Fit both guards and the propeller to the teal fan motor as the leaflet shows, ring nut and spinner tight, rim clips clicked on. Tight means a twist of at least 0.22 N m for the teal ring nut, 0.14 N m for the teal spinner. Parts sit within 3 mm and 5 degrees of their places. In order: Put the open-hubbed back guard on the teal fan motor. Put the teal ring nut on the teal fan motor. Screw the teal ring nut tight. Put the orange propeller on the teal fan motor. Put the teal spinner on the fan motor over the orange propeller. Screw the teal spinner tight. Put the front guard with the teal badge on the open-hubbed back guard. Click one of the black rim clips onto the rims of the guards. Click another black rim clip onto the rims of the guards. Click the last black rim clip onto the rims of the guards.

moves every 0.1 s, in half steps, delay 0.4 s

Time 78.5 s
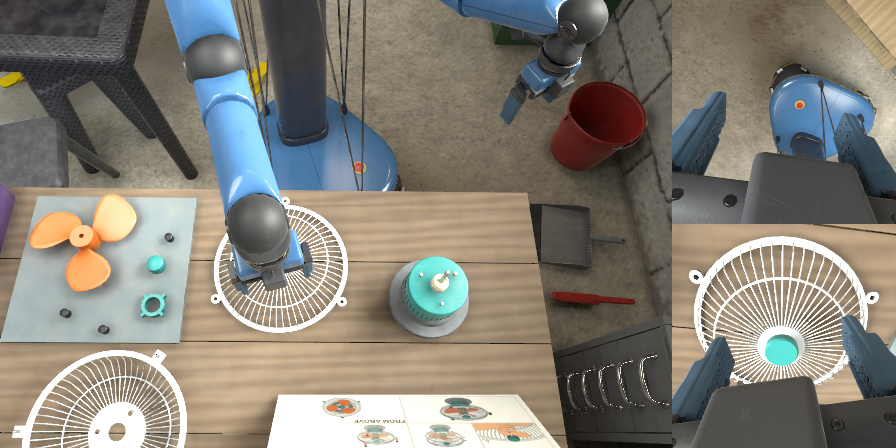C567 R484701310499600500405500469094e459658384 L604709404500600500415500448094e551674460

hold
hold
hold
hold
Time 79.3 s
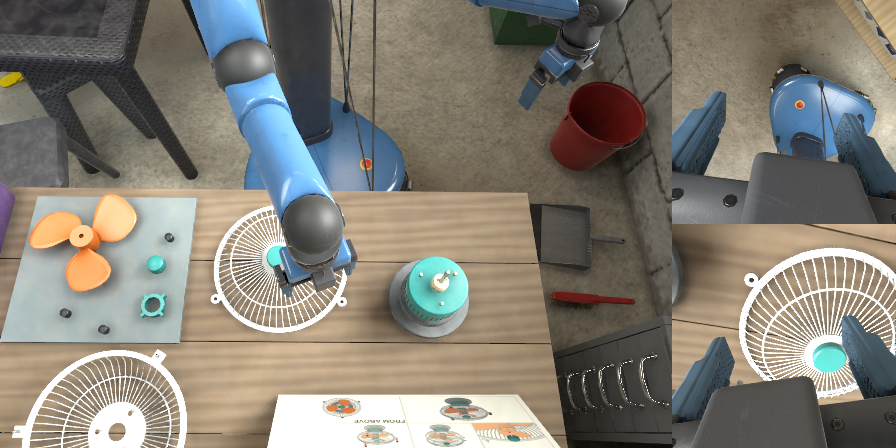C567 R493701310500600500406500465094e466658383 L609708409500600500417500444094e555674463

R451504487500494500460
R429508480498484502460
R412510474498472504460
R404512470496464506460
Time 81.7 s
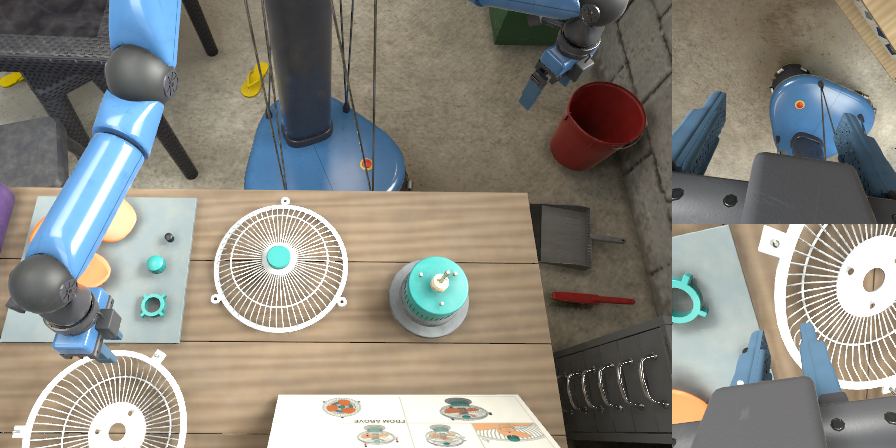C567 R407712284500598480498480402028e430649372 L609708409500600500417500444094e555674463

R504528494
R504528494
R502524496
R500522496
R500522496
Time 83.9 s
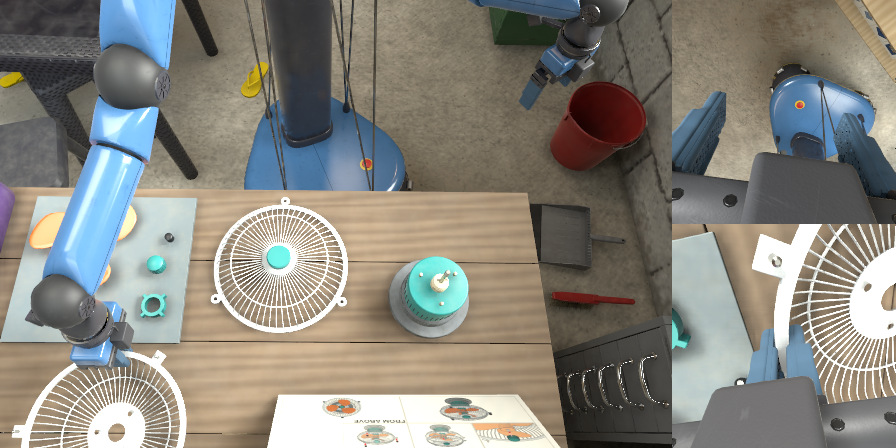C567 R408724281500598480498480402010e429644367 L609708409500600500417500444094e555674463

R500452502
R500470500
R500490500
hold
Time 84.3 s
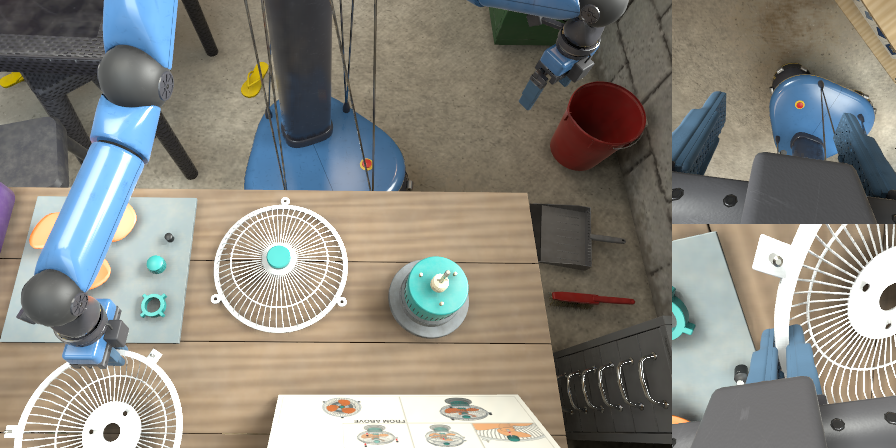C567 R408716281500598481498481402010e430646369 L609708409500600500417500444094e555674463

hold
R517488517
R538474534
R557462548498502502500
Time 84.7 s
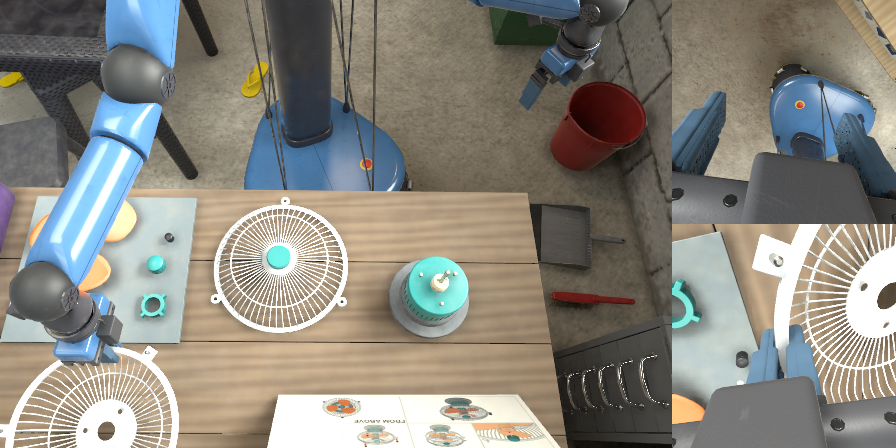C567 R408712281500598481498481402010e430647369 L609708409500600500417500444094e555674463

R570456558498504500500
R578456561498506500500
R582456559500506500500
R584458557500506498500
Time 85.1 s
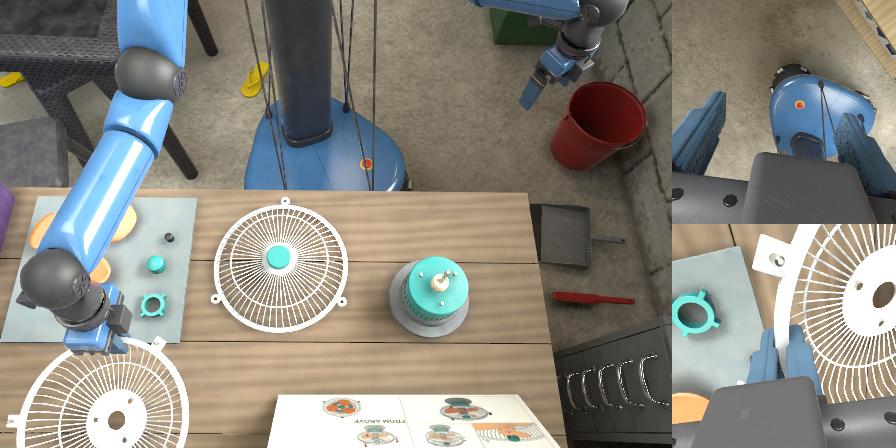C567 R414709286499598480498480402010e432651374 L609708409500600500417500444094e555674463

R586460555500508498500
R589462550500510500500
R593464544500510500500
R598468536500510498500
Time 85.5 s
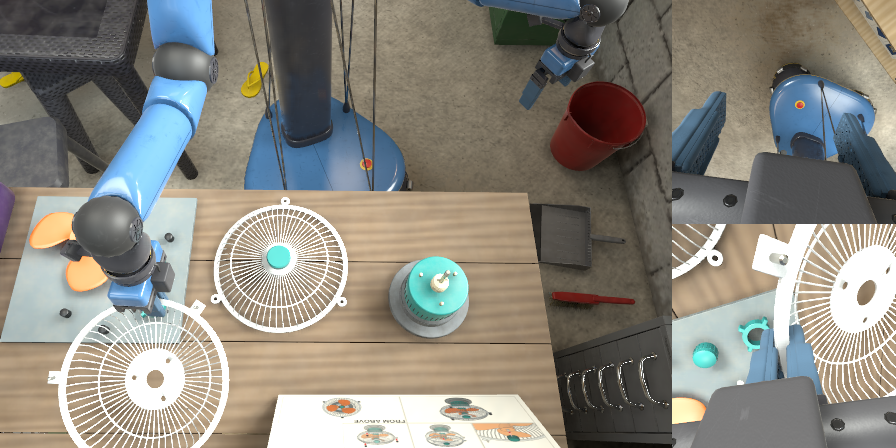C567 R431699299498598480493479402010e441662387 L609708409500600500417500444094e555674463

R602474526498510498500
R607480515496510498500
R609486507496510498500
R608488503496510498500
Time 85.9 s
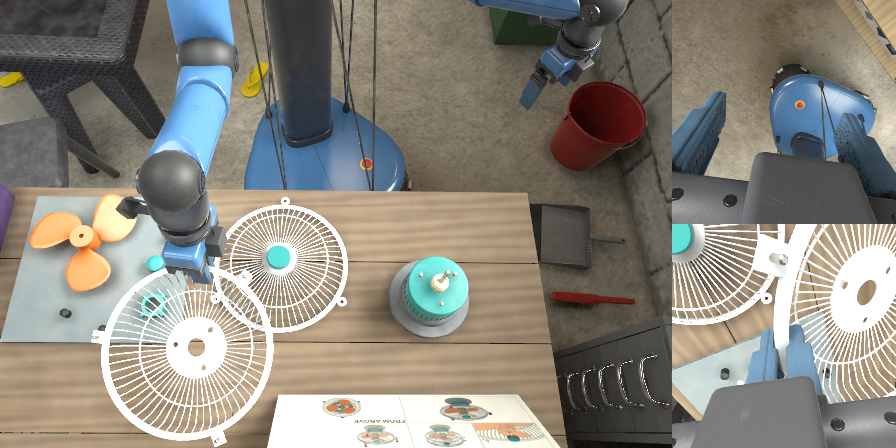C567 R451691310496598480486479403010e448666394 L609708409500600500417500444094e555674463

R608488503498510498500
R609488507498510498500
R607486511496510498500
R605484517496510496500
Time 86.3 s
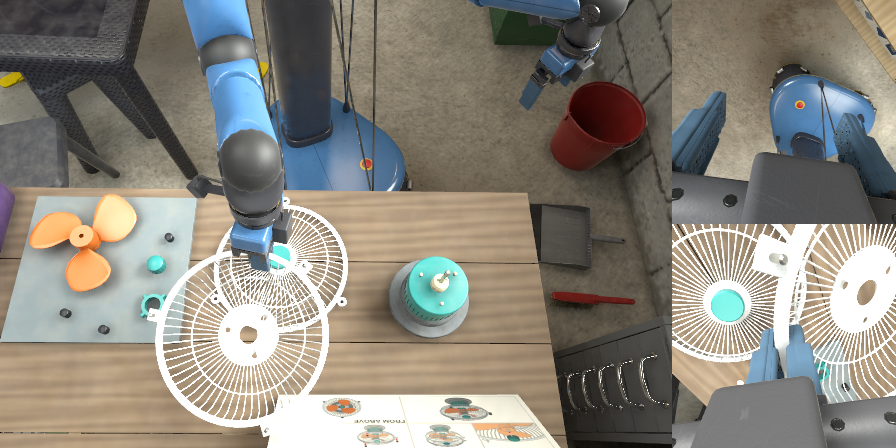C567 R475687313495597478478477405010e457665395 L609708409500600500417500444094e555674463

R604482521496510496500
R604480525494508496500
R602478530496508494500
R602478532498508494500
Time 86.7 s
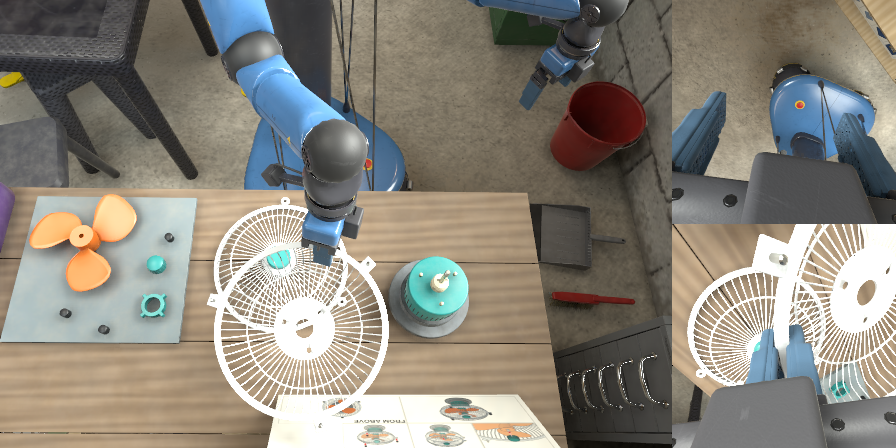C567 R499684314494597477469476408010e467662392 L609708409500600500417500444094e555674463

R600478534498508496500
R600480536498508498500
R601482538500508500500
R597484540504506502500
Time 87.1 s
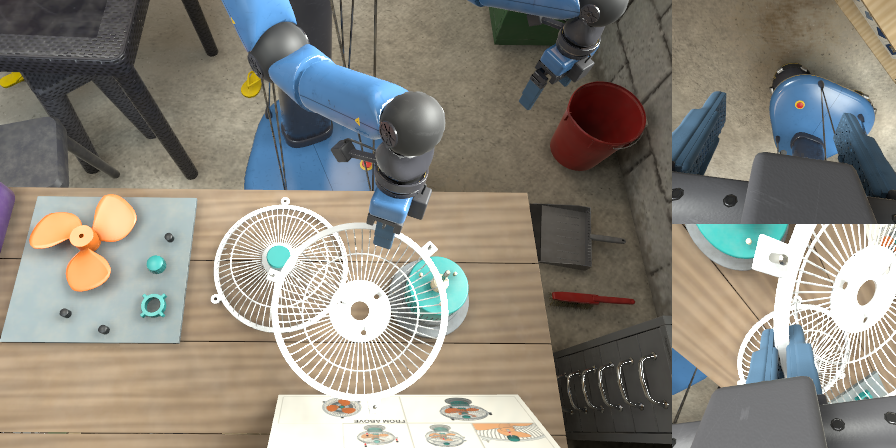C567 R525680321495597475461475411010e481657391 L609708409500600500417500444094e555674463

R591488540504506504500
R570500532504504506500
R545510521504502506500
R521508511
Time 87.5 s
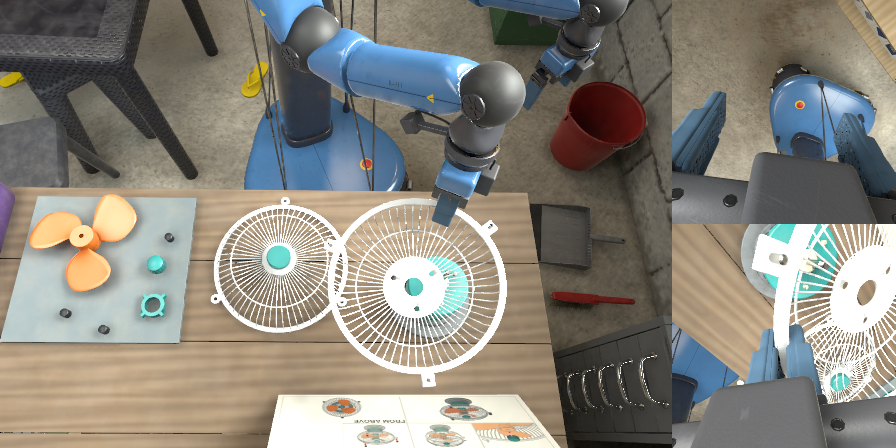C567 R545676328494597475456475414010e491651391 L609708409500600500417500444094e555674463

hold
hold
R498498502500500500500
R500500502
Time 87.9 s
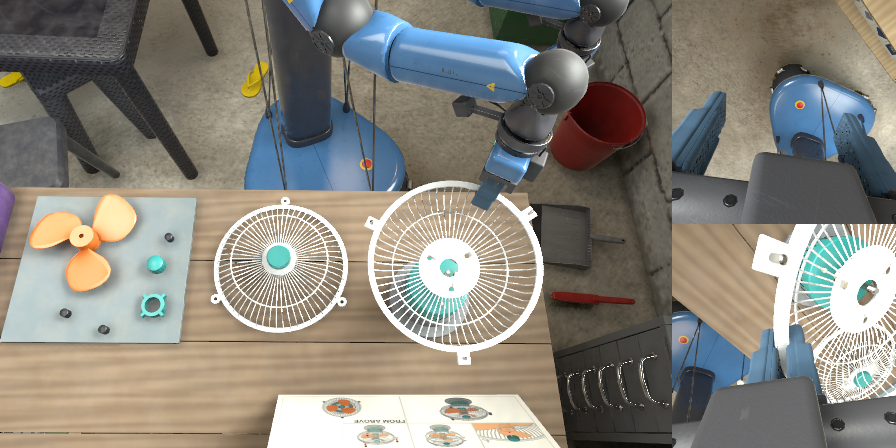C567 R559677334489597480454477414010e503643391 L609708409500600500417500444094e555674463

R500506500494500504500
R500512500490500507500
R498514500488500507500
R498514498486500507500
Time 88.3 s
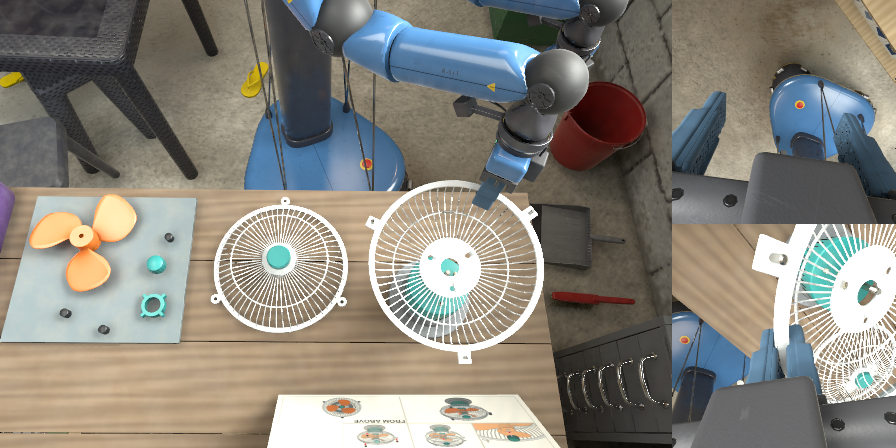C567 R559677334489597480454477414010e503642391 L609708409500600500417500444094e555674463

R498514498486500507500
R498514498488500507500
R498518498490500505500
R498522500492500504500
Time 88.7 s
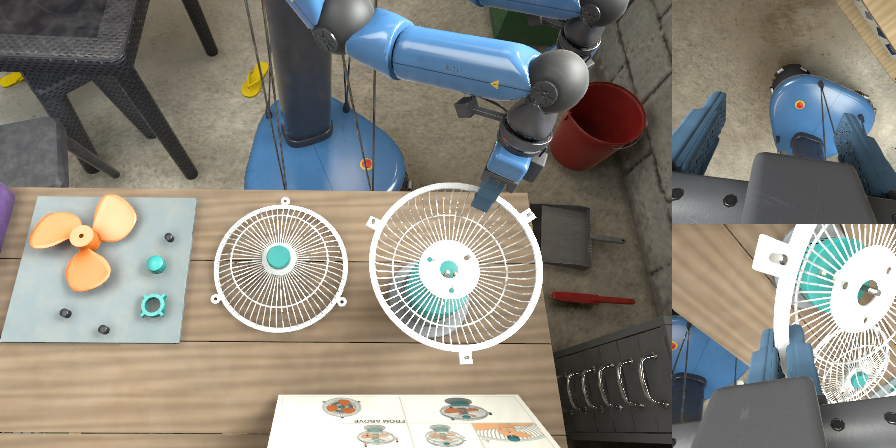C567 R559680334485595473455469416010e503643393 L609708409500600500417500444094e555674463

R500526500494500502500
R500526500
R498516500
hold
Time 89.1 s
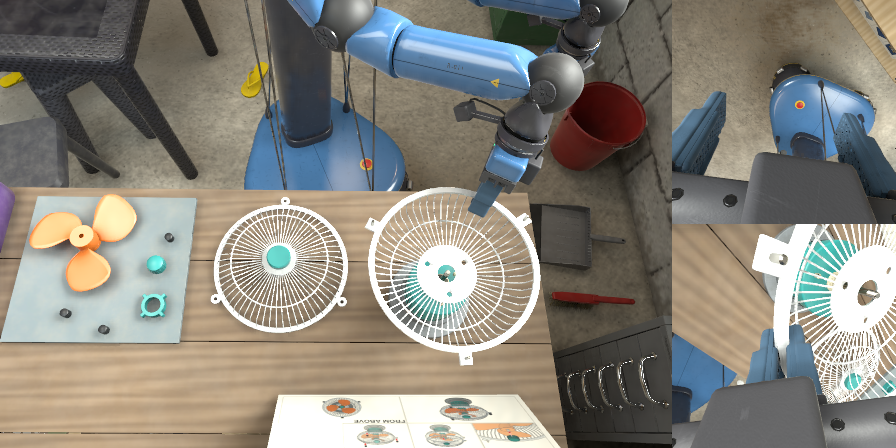C567 R558684333481592466457461419010e504645396 L609708409500600500417500444094e555674463

hold
hold
hold
hold
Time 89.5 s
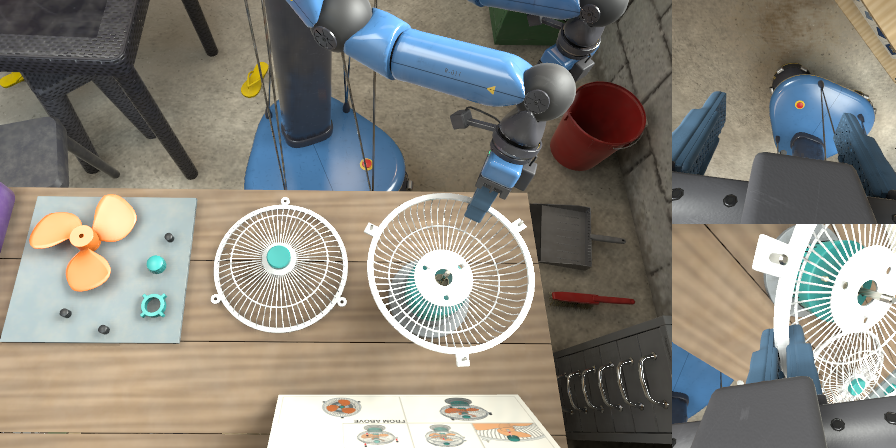C567 R558689333481591465457460419010e503646397 L609708409500600500417500444094e555674463

R500496502
R502496502
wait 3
R498510500
R498520500498502500500
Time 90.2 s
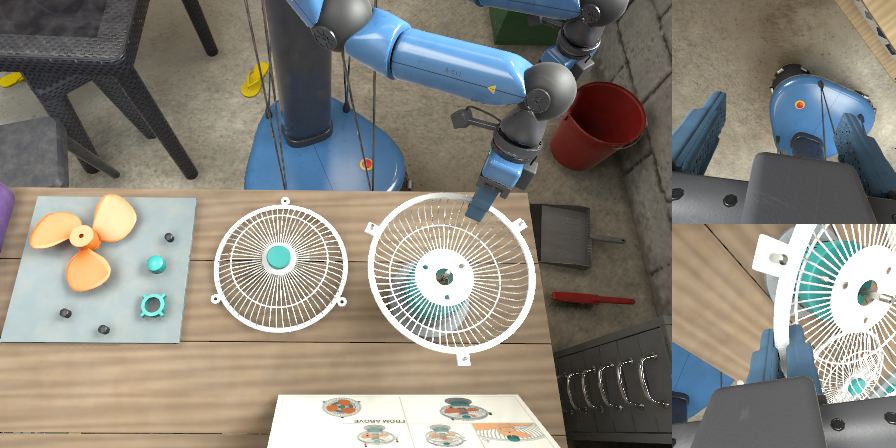C567 R559689333481591465457460419010e503646397 L609708409500600500417500444094e555674463

R498520498
R498516500
R500516500
R500514500
R500514502
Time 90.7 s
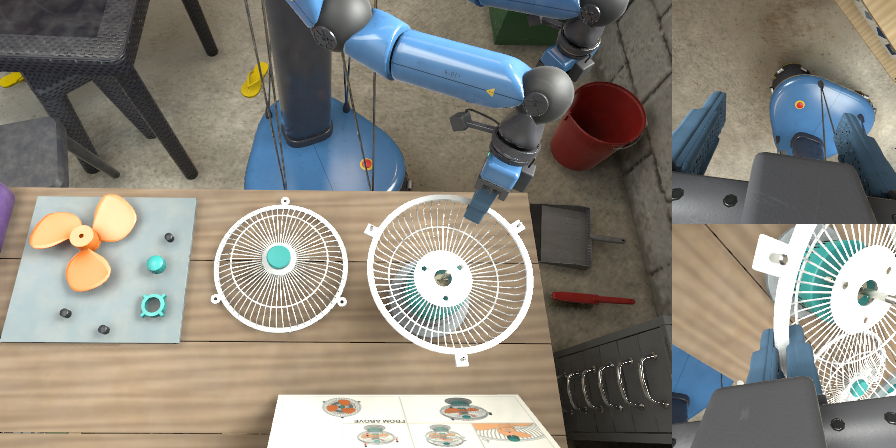C567 R559691333480591464456459420010e503646397 L609708409500600500417500444094e555674463

R500514502
R500514500
R498514500
hold
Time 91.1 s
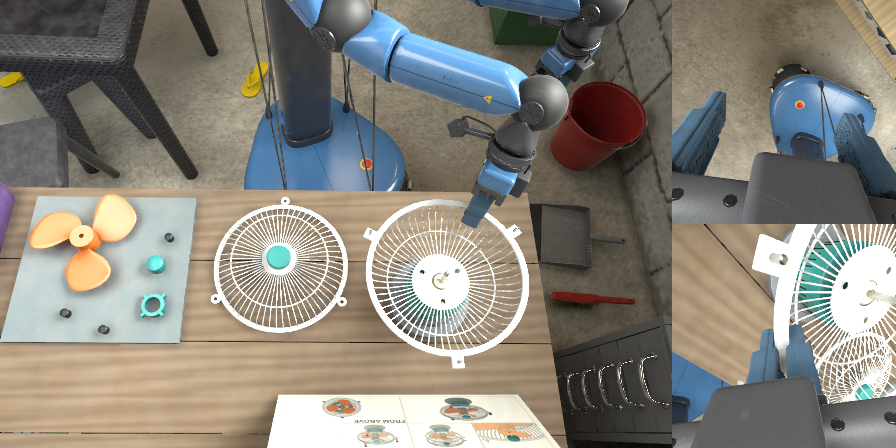C567 R558695333480591464456459420010e503646397 L609708409500600500417500444094e555674463

hold
hold
R500500502500500500514
hold
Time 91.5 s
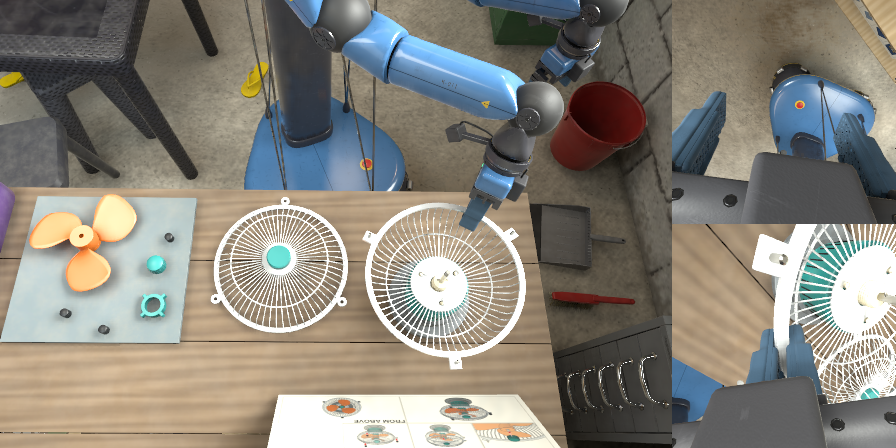C567 R558699333480591464456459420010e502646397 L609708409500600500417500444094e555674463

hold
hold
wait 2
R502488504
R505466512
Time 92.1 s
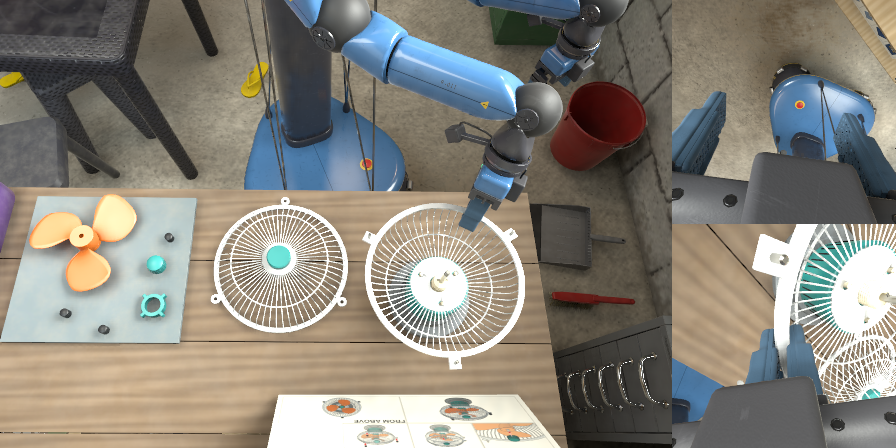C567 R558699333480591464456459420024e502646397 L609708409500600500417500444094e555674463

R507450518
R503444518
R481450509
R444462498
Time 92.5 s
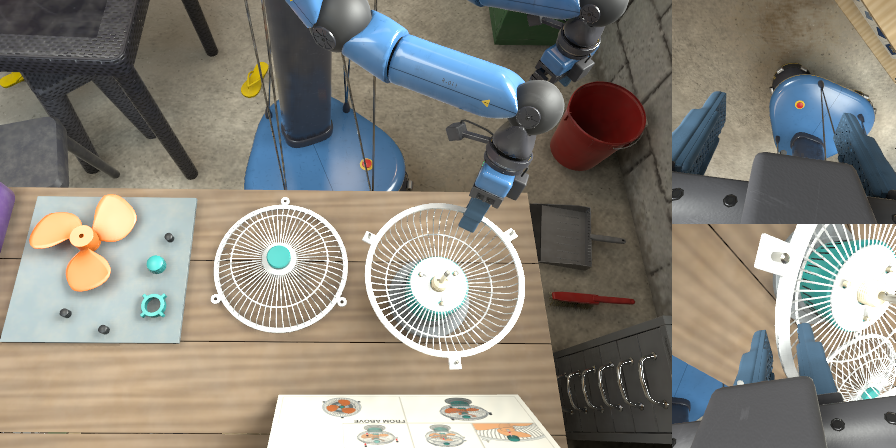C567 R559697334480591464456459420024e503646397 L609708409500600500417500444094e555674463

R415474489502500502536
R401484486
R395494485498500500500
R395500485496500496500
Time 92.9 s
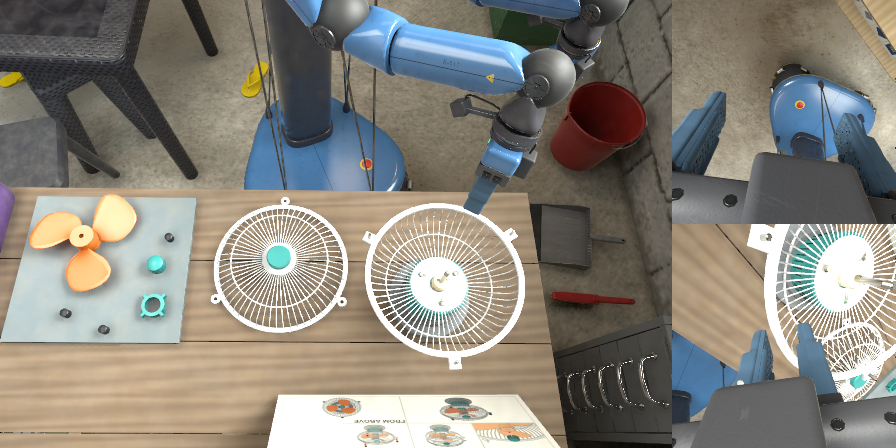C567 R557686337481591464456459420024e502647399 L609708409500600500417500444094e555674463

R397506485
R399510482
R399516480502506502500
R399522480504514500500
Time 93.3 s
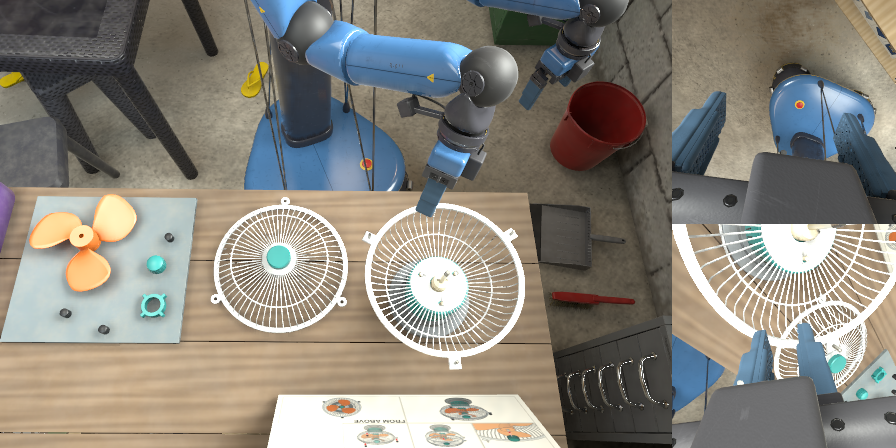C567 R535683334482591464456459420027e489657400 L609708409500600500417500444094e555674463

R401528480506522496500
R405534480510526495500
R407536480512528495500
R407538480512532495500
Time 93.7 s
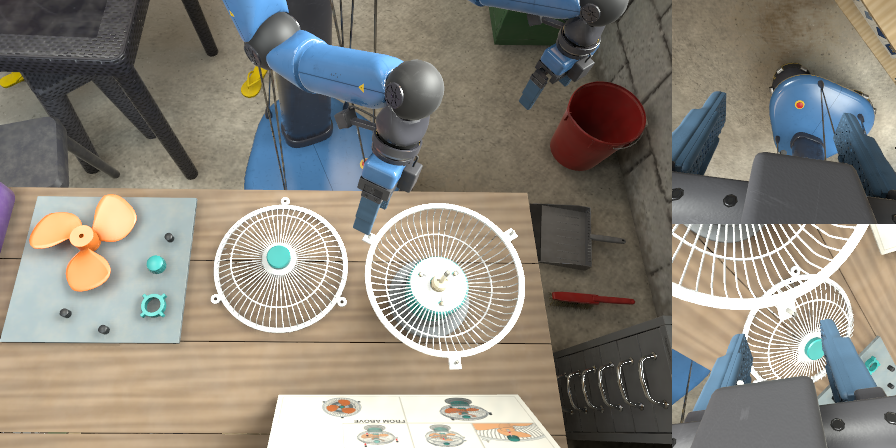C567 R512685330482592465454460421060e475665404 L609708409500600500417500444094e555674463

R406540478512534493500
R408538476509534491500
R410538476509536489500
R410536476507536490500
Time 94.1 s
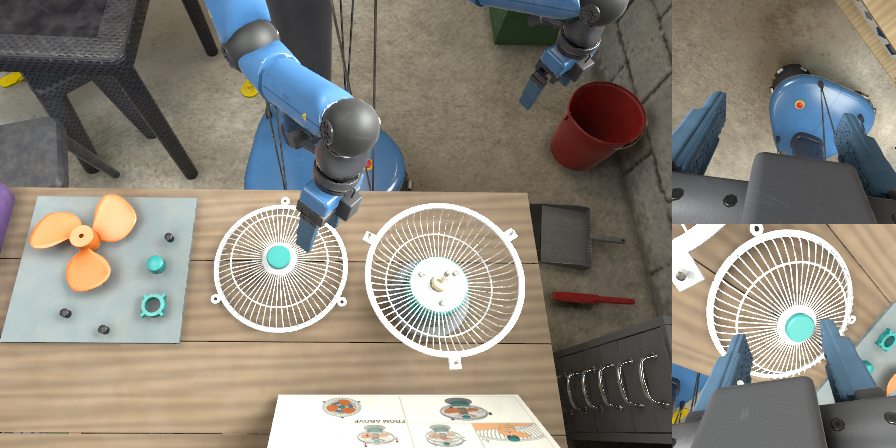C567 R491693325480595476437468429060e465667403 L609708409500600500417500444094e555674463

R410534476505536488500
R408532476505536488500
R408530474505536488500
R408528474503534488500
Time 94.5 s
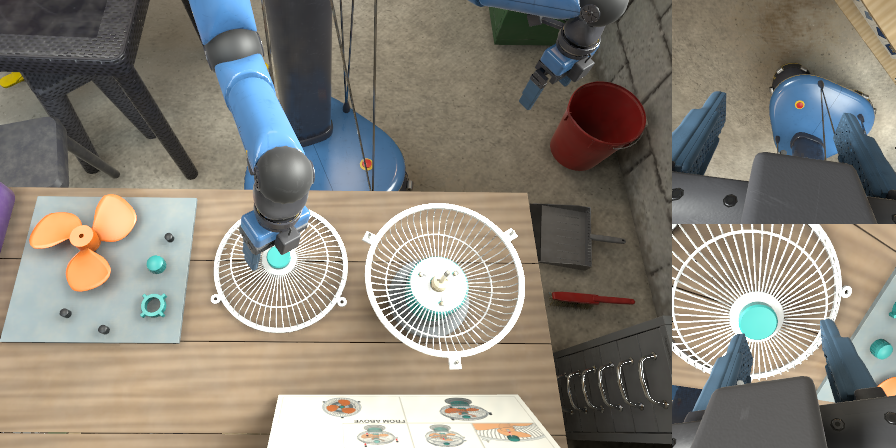C567 R470702320482598489417479448060e458668400 L609708409500600500417500444094e555674463

R408528474503530490500
R408526474501528490500
R408526474499526490500
R410524474499522492500
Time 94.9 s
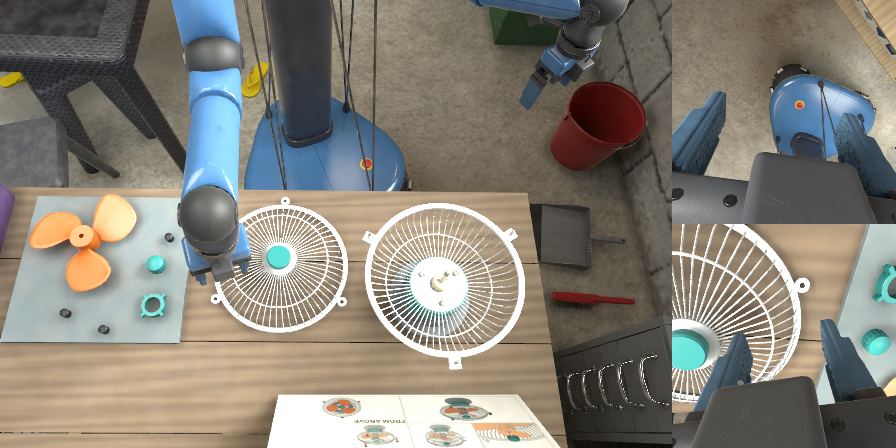C567 R449710314490599498404490472060e451666395 L609708409500600500417500444094e555674463

R422520475500514496500
R441516482500506498500
R463510490
R486504497
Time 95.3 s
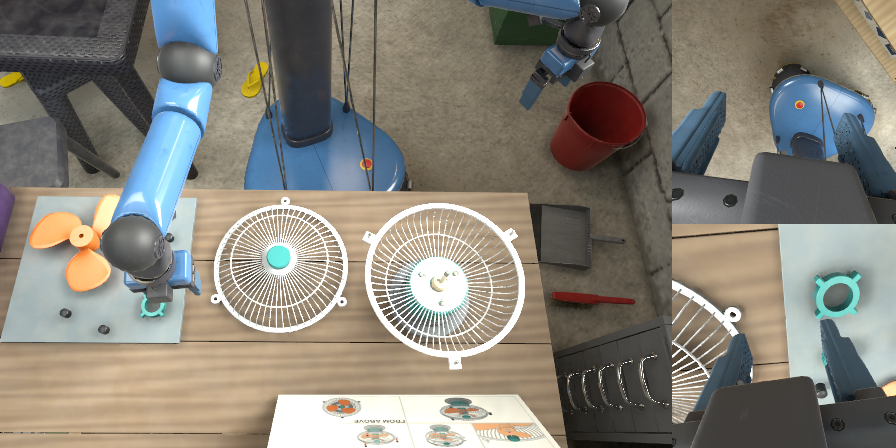C567 R429716309498600500400498493060e442663389 L609708409500600500417500444094e555674463

hold
hold
hold
hold
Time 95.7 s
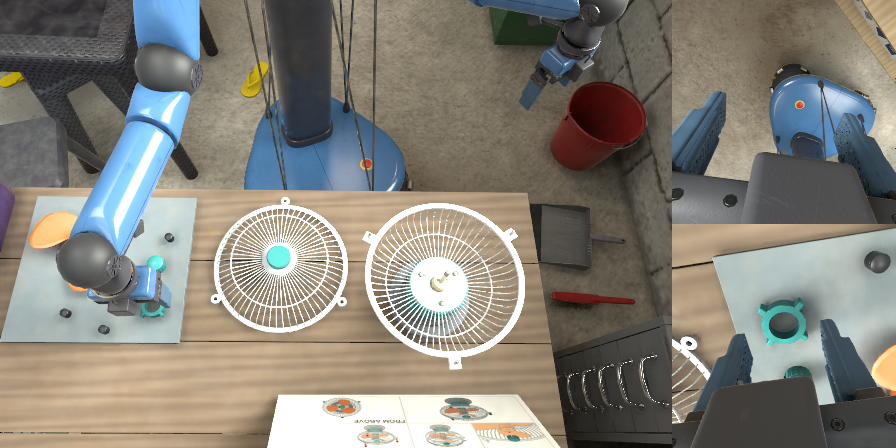C567 R417719305500600501400500497060e436659383 L609708409500600500417500444094e555674463

hold
R500500498
hold
hold
hold
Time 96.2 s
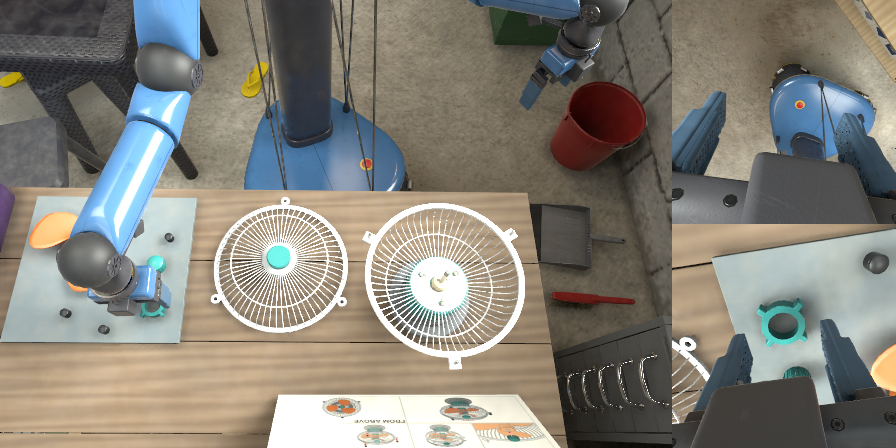C567 R417719305500600500400500497060e436659383 L609708409500600500417500444094e555674463

R500514502
R500530502
R500532502
R500524502
R500512502
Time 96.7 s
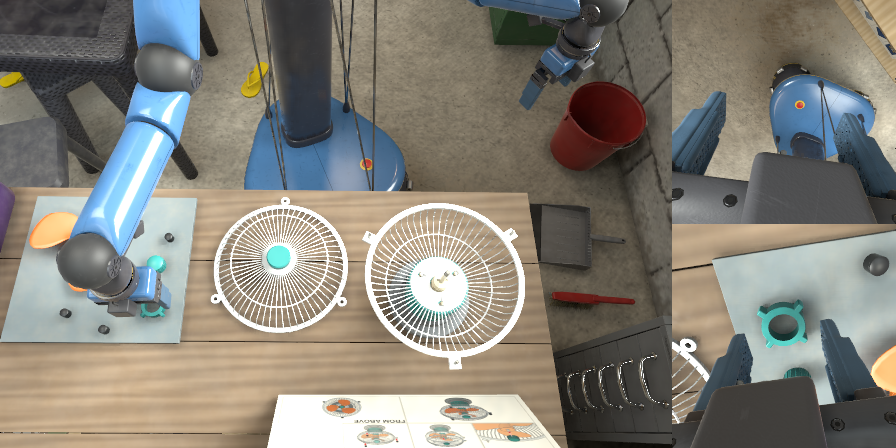C567 R417719305500600500400500497060e436659383 L609708409500600500417500444094e555674463

hold
R500500500
R500500500500500500460
R500500500500500500460
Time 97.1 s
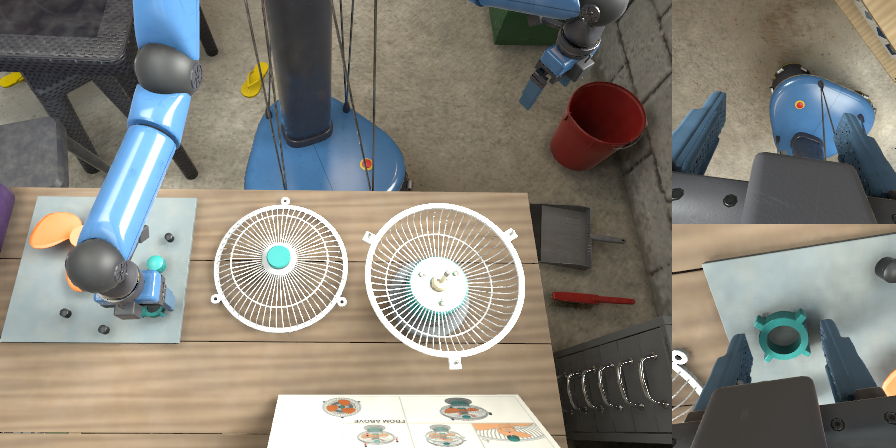C567 R417726305500600500400500497060e436658382 L609708409500600500417500444094e555674463

R500498500500500500460
hold
R500500500500500500460
R500500502500500500460
hold
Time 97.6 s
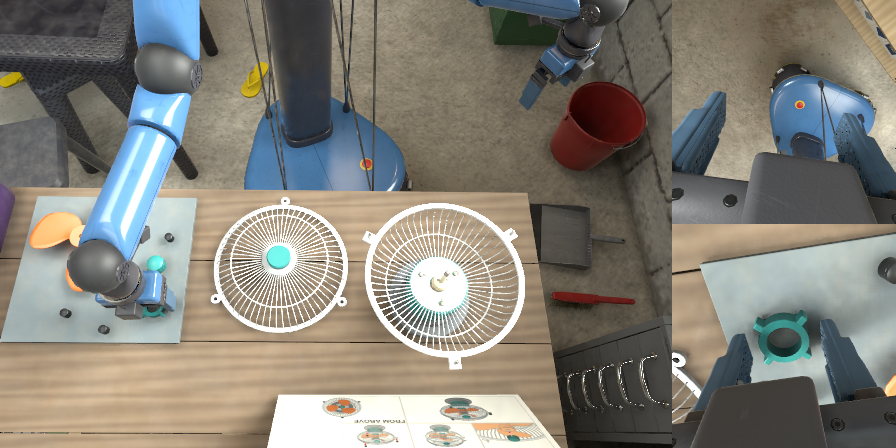C567 R417726305500600500400500497060e436658382 L609708409500600500417500444094e555674463

R500500500
R500492500
R500478500
R500470500
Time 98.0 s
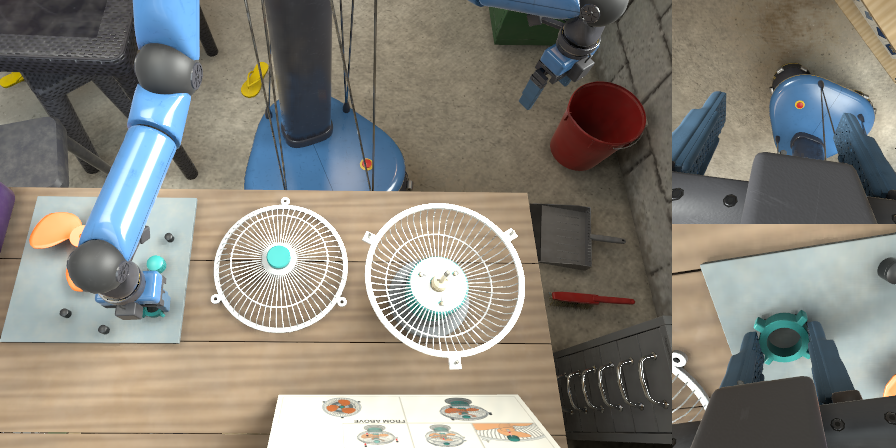C567 R417726305500600500400500497040e436658382 L609708409500600500417500444094e555674463

R500468500
R500476500
R500490500
hold
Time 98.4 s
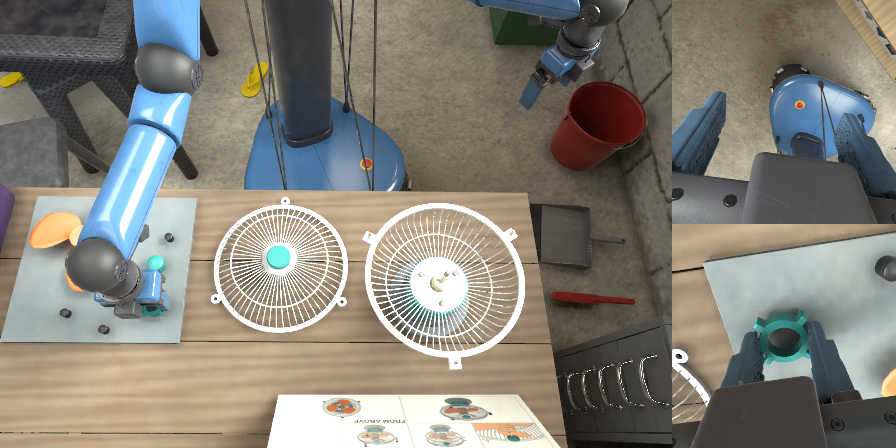C567 R417723305500600500400500497040e436659383 L609708409500600500417500444094e555674463

hold
R526492498500488500500
R554482497498474500500
R580476497500458500500
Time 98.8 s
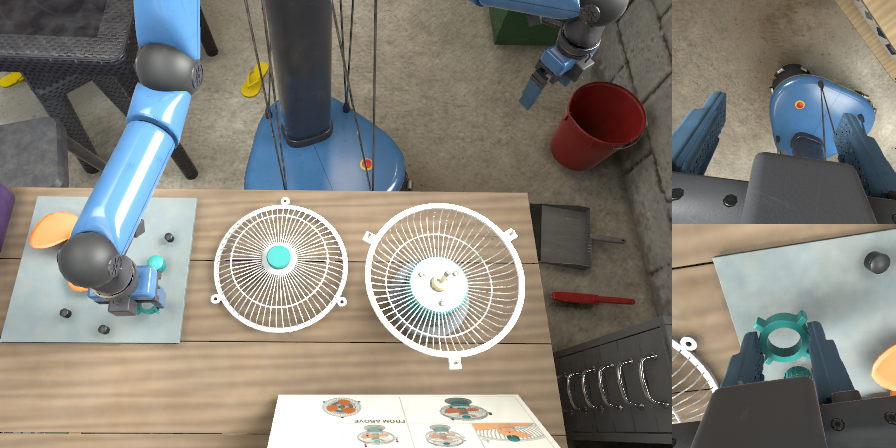C567 R418719305500600500400500497040e436659383 L609708409500600500417500444094e555674463

R598472496500444500500
R606470493500432500500
R606468493500424500500
R604464495500416500500
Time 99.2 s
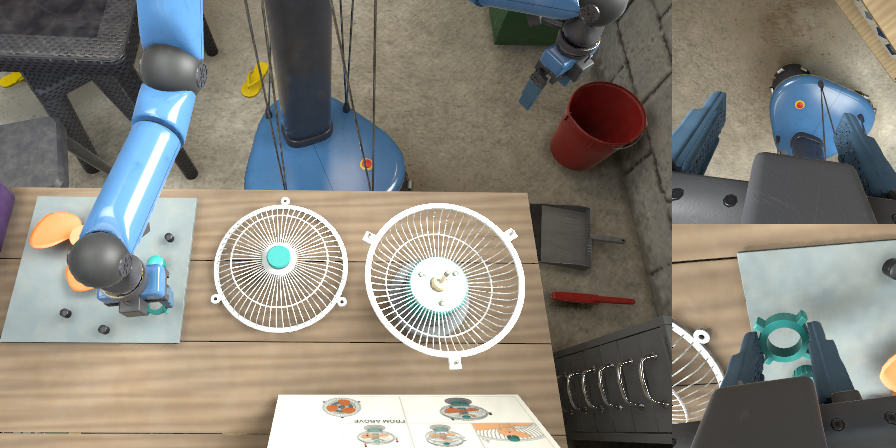C567 R423717304500600500401500488040e438659383 L609708409500600500417500444094e555674463

R602464498502412500500
R602460496502406498500
R600458498500404498500
R598456500500402498500
